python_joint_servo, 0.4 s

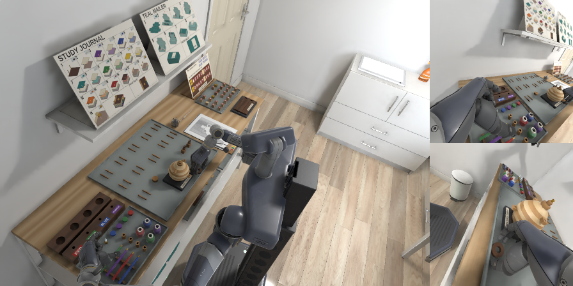R joints 93 53 -84 119 86 -85 -44, 336 -236 24, 0 0 -100, 40 92 0, 43, tips 15 18 124, 24 76 126, 6 76 125, -10 40 66, -21 39 60. L joints 71 79 -50 52 122 -101 -13, 475 408 246, -17 -76 -63, -93 33 -14, 59, tips 15 3 124, 15 -97 126, 6 -44 74, -10 -41 66, -21 -40 59. Torso joints 473. Base. Camera 106 822 1321, 12 -70 -70, -94 -31 15
right.servo_j([1.630, 0.932, -1.468, 2.084, 1.499, -1.486, -0.772])
right.gripper.move(0.043)
right.move_thumb(0.015, 0.018, 0.124)
right.move_index(0.024, 0.076, 0.126)
right.move_middle(0.006, 0.076, 0.125)
right.move_ring(-0.010, 0.040, 0.066)
right.move_little(-0.021, 0.039, 0.060)
left.servo_j([1.231, 1.382, -0.873, 0.916, 2.133, -1.756, -0.222])
left.gripper.move(0.059)
left.move_thumb(0.015, 0.003, 0.124)
left.move_index(0.015, -0.097, 0.126)
left.move_middle(0.006, -0.044, 0.074)
left.move_ring(-0.010, -0.041, 0.066)
left.move_little(-0.021, -0.040, 0.059)
torso.move(0.473)
base.move(0.000, 0.000, 0.000)

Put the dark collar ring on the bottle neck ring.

right.servo_j([1.637, 0.923, -1.481, 2.081, 1.488, -1.483, -0.783])
right.gripper.move(0.033)
right.move_thumb(0.015, 0.024, 0.124)
right.move_index(0.024, 0.071, 0.126)
right.move_middle(0.006, 0.071, 0.125)
left.move_thumb(0.015, 0.004, 0.125)
left.move_ring(-0.010, -0.040, 0.065)
